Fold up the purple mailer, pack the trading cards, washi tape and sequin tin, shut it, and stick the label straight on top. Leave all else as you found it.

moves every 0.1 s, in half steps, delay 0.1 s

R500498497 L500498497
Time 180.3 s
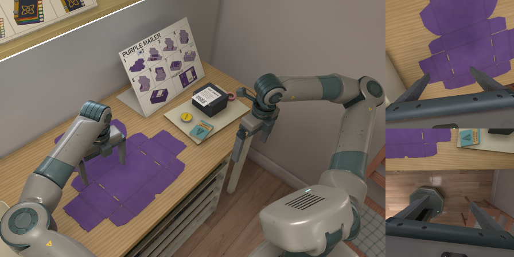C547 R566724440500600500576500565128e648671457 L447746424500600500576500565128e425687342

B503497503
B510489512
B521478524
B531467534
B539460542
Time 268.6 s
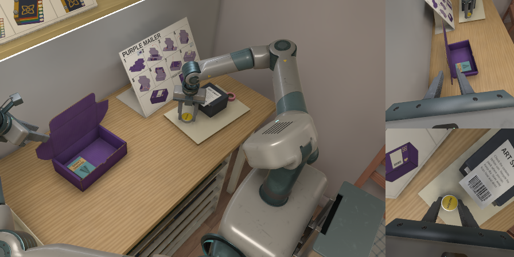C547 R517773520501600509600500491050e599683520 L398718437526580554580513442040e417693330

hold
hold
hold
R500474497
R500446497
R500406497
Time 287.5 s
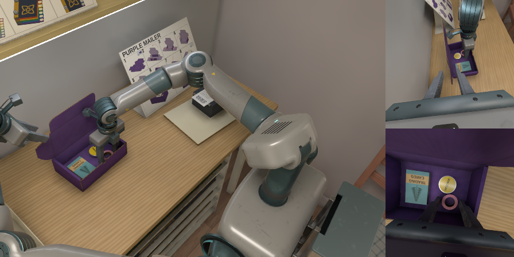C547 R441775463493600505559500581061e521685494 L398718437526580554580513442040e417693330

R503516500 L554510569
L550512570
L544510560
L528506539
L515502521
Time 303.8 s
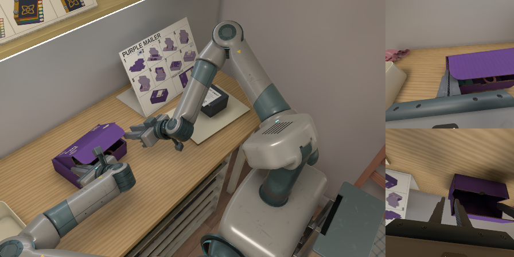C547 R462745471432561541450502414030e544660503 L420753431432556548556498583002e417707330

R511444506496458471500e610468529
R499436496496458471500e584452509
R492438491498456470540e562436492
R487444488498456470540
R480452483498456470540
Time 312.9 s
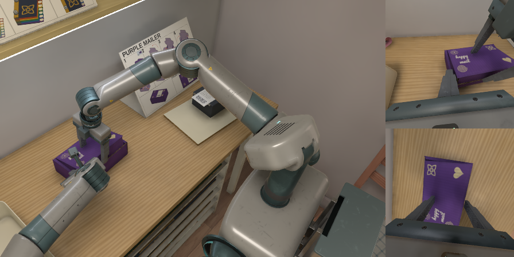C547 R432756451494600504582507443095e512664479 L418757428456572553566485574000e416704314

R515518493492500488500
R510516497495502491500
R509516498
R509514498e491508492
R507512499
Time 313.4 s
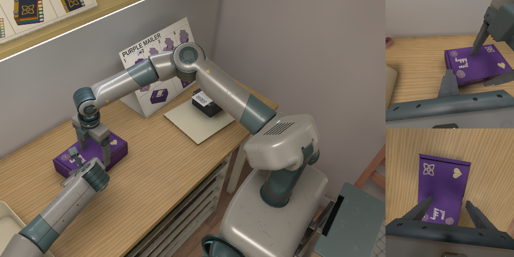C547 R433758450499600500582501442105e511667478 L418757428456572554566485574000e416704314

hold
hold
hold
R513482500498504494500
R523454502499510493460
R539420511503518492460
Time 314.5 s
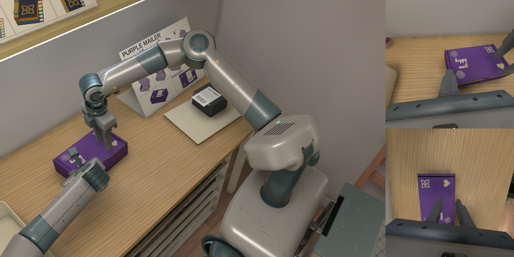C547 R444744455504600505570501428041e518655481 L418757428456572554566485574000e416704314

R601496590519552494500e563456533
R601496590519552494500e561462532
R601498590520552496500e565478542
R601498590520550496500e567492548
R601498590521550497500e570508556
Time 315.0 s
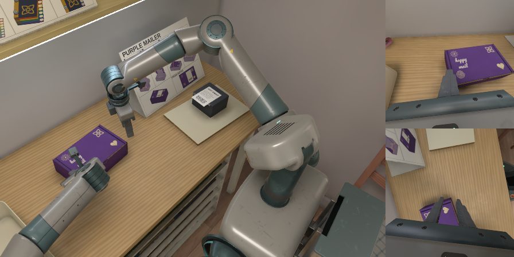C547 R463743472511598515542509410041e531646488 L418757428456572554566485574000e416704314

R601498590523550499500e572512556
R601498590524550500500e574520558
R601498590524550500500e575522557
R601498590524548500500e575530557
R601498590525548502500e578532554
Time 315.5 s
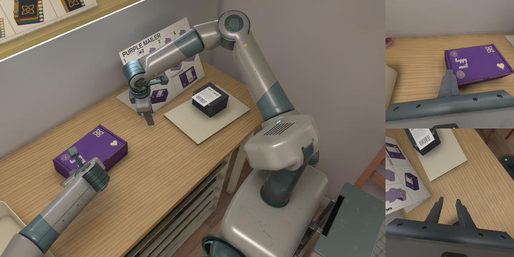C547 R482743489517595524510523403041e546648499 L418757428456572553566485574000e416704314

R598498590527548503500
R600498588528548505500
R598496590529546506500e582526540
R600496588529546506500e584530539
R600498588528546508500e583528534
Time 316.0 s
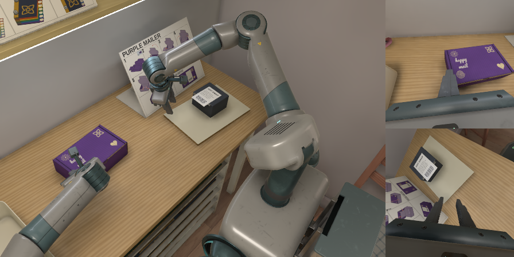C547 R503742508525591535476540412041e565654509 L418757428456572553566485574000e416704314

R598502587528546508500
R592512582529546509500
R584522573531544508500
R568528560528538508500
R551528543522530507500
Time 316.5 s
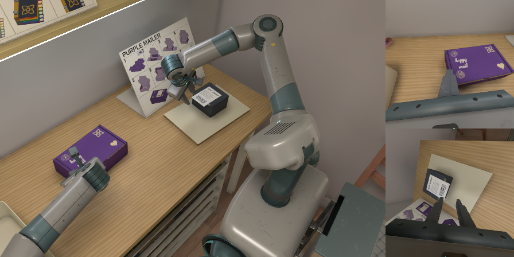C547 R520744522530586542452552429041e577657513 L418757428456572553566485574000e416704314

R531522526514518504500
R516512513
R507506505503504500500
hold
R500500500
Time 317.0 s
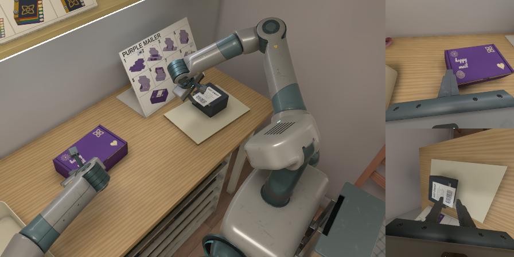C547 R527747528534582546441556442041e581660515 L418757428456572553565485574000e416704314

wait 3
R497500500
hold
hold
R497500500
hold
hold
R508516509
R517532517e517538514
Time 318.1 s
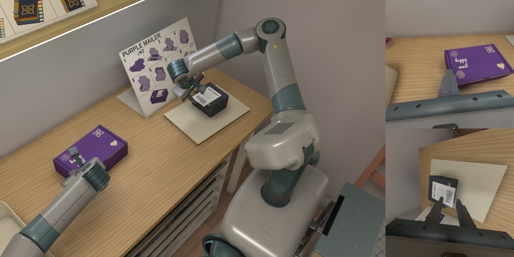C547 R527748528534582546441556442041e580660515 L418757428456572553565485574000e416704314

R524546524e526548518
R525546526
R518526518
R511502509
R504480505
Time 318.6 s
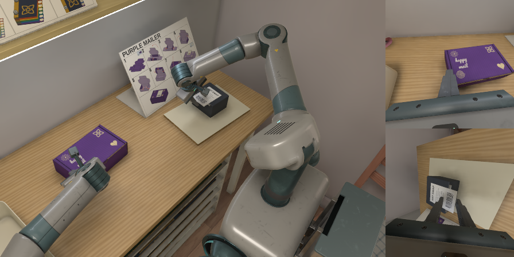C547 R531754532534582546441556442041e585667517 L418757428456572553565486574000e416704314

R501470502
R501470502
R501478502
R500486500
hold
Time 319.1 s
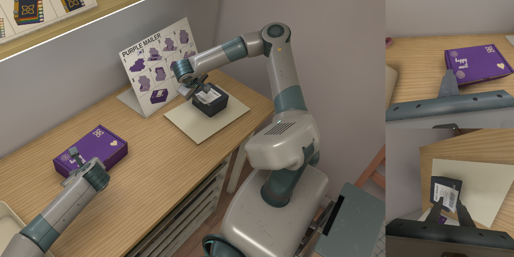C547 R531750533534582546441556442041e586665517 L418757428456572553565485574000e416704314

hold
R500498500500500500484
hold
hold
hold
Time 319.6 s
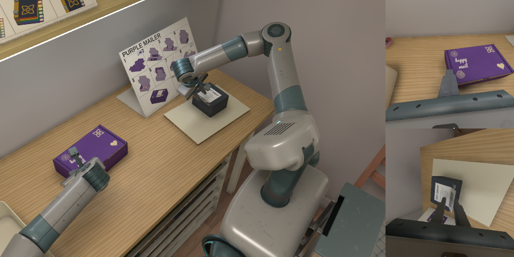C547 R531749532534582546441556442025e587665517 L418757428456572553565485574000e416704314

R501504502502500499485
hold
hold
R498500501500500500500
R499498498
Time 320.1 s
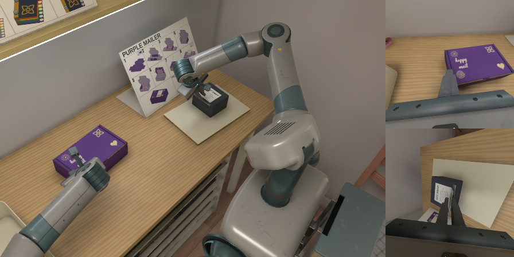C547 R531750533534582546441557442009e586665517 L418757428456572553565485574000e416704314

R499498498500500500491
hold
hold
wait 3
R505478506
R513454512
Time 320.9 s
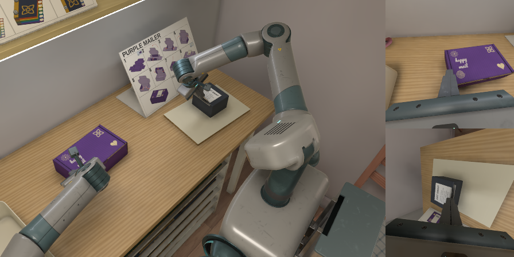C547 R531749533534582546441557442000e586665517 L418757428456572553565485574000e416704314

R522422523
R526404527500498500500e550468491
R512398516498490501500e544460486
R487402498497480503500 L502526499
R454432468495468504500 L502518499
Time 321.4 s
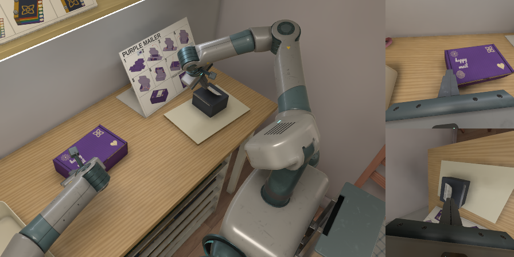C547 R534734536532582546442556441000e595659515 L418757428456572553565486574000e416704314

R425462443494458505500 L502506499
R405488429494450505500 L502490499
R397500420492448507500e445480492 L502472499
R396502416495446507500e441480490 L501452502497500497500
R396502413497446508500e438480490 L501436504499502496513
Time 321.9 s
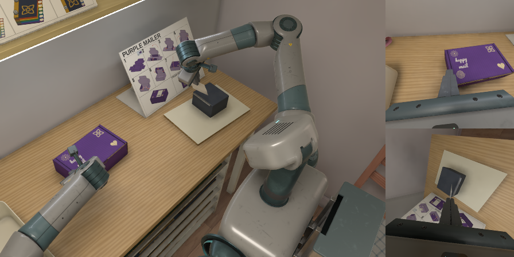C547 R521728528518585550458552426000e591655514 L418756428457574552565486574000e416703315

R396500413499446508500e434484488 L499442514497502490500
R394500414501446507500e434486488 L495458525494504484500
R393502415501446507500e432488485 L493476538495504478500
R393502415502446506500 L493488543495504476500
R394500414504448507500 L493496543493504474500
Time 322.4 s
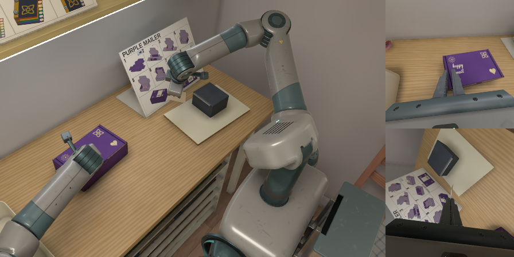C547 R501729512496585552484551415000e579652511 L418747432463578550565483574013e416696317

R394500414507448508500 L493498543493504474500
R394502414509448508500e425498480 L493500543493506474500
R396506416512448508500e422498477 L491502545495506476500e504496544
R396506416513448510500e422498474 L491502545495506476500
R396508416515448508500 L491502545495504476500
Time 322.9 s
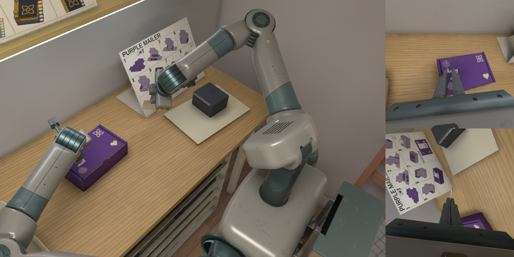C547 R480729496474582551512555417000e565650508 L416747441479586547564476573013e416694325

R394508414515448508500 L493502543493504474500
R393508415518448508500 L493502543493504474500
R393508415519450510500e417514468 L493502543493504474500
R393508415522450510500e416510461 L493500543495504476500
R396508416525452510500 L493500543495504476500
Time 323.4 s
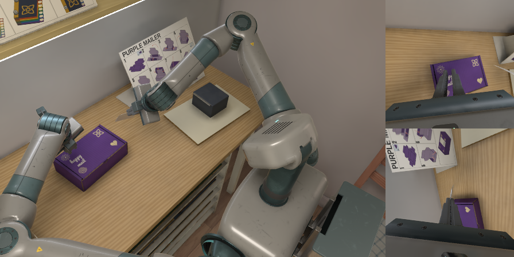C547 R457731479452574547536565434000e546651500 L414748450497590543561467572013e418694337

R397510414525452510500 L493500543496504477500
R400512417525454510500 L493500538495504478500
R406516425523458512500e426528460 L495502534494504481500
R429530442518468508500e438534471 L497500527495502485500
R455540460512478505500 L500500521498502489500
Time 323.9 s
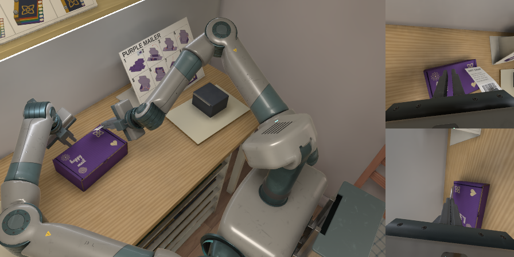C547 R439733465436564542548576456000e534654494 L412748457511591540558462572013e420696347

R479536479 L500498513
hold
hold
hold
hold
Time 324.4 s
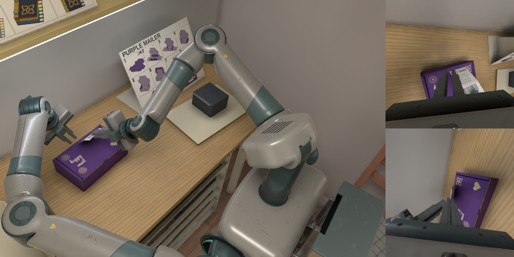C547 R433739460431561539550579465000e528658492 L411748460516591539556459572013e422696352

hold
hold
hold
hold
R504496499
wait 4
R503506500498498501500 L508500503500500500487
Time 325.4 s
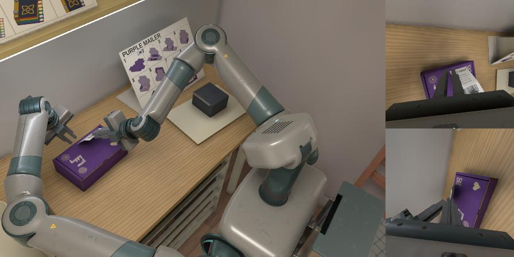C547 R433739460431561539550579465000e528658492 L412748460516591539556459572013e422696352

R506514498497496503500 L517502507
R515528493 L526504515
R522536486 L534506518
R527546482 L541508523
R527550482e483536499 L545508525
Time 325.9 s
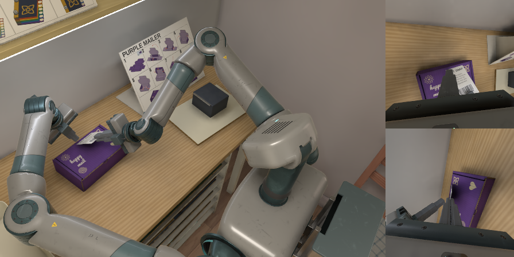C547 R435743459429561537550579465000e528661494 L415749462516591539556459572000e422697353

R521550485 L546510526
R516548488 L545512525
R512540492 L538516523
R507534496 L531522521e510508523
R503522497 L520524514
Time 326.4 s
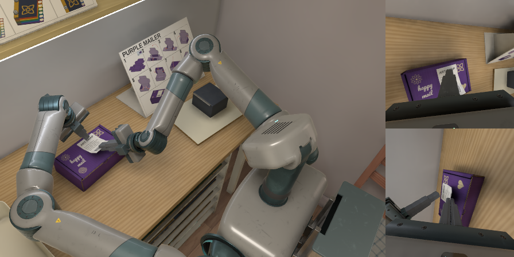C547 R439753456429561536550579465000e525669494 L423752468516591539556459572000e424699357

L513526510
R502506499 L508528503
L507530502
L503528500
L503522500
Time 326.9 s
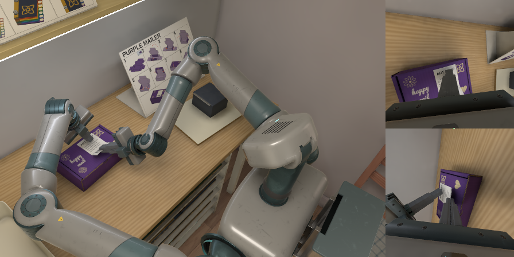C547 R439755457429560537550579465000e525670494 L425757469516591539556459572000e424700358

L502520499
hold
hold
hold
R503494497
R503490497500500500513
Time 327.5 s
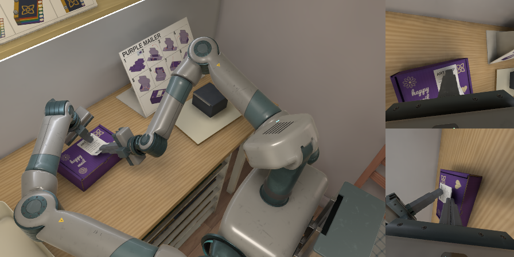C547 R439755456429561537550579465000e524671494 L425758469516590539556459572000e424701358

R505488496
R506486495
R511488491498500501500
R512490492 L500514500
R521494487496502495500 L502502499
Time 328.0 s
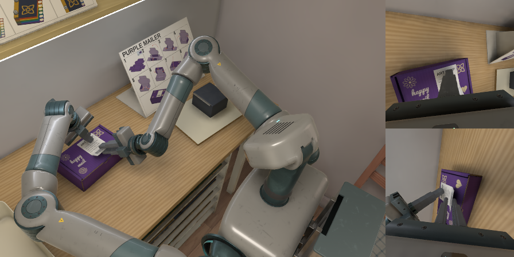C547 R440753456429560537550579465013e525669493 L425758469516590539556459572000e424701358

R531490484494500490500 L504488499
R547484491491500487500e526466509 L515480490498500501500
R564476503492500488500 L530476480
R579466519492500491500 L543484471
R589462529492500491500 L548498467
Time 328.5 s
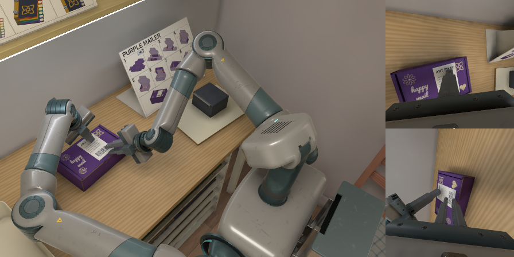C547 R447751455433566534554575461013e528665495 L427756468516591539556460572000e424700357

R580466531493500492500e581464541 L536516474
R565474529496500493500 L523526483
R543484519 L509526492
L503520495
R510496502
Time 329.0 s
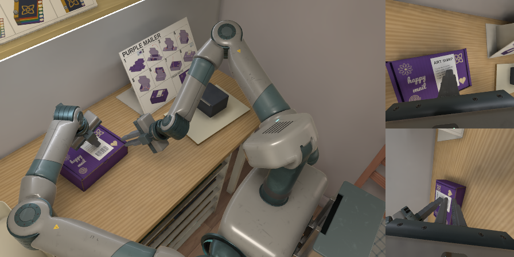C547 R460746460436570532557571459013e542659502 L432758464515591539557459572000e422702353

L502512496
L503500495
L508486493e500484503
L520478483e496482493
L534476476
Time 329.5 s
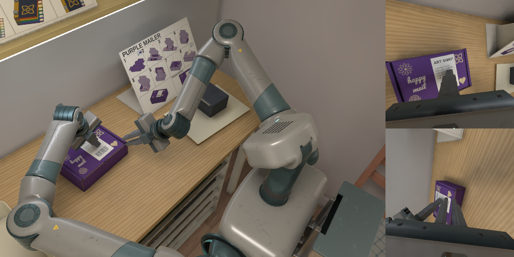C547 R460746460436570532558571459013e543658502 L433758464516591539556459572000e422702352

L545484469
L546500468
L533516474
L521526485
L511526491
